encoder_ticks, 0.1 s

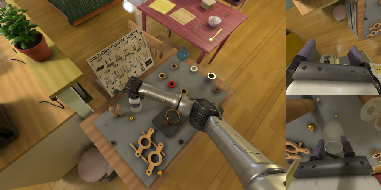R joints 48 12 -69 68 -131 83 151, 551 -57 98, 0 0 -100, 98 -20 0, 45. L joints 22 112 -8 115 115 -95 21, 331 498 570, 0 0 -100, 0 -100 0, 94. Torso joints 750. Base. Head -15 63. Camera 221 -16 839, 43 -11 -89, -25 -97 0
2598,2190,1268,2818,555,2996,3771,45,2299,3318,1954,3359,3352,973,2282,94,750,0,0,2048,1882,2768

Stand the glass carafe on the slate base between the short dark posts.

2602,2193,1270,2829,557,3005,3775,38,2299,3318,1955,3359,3352,973,2282,94,750,0,0,2048,1884,2768
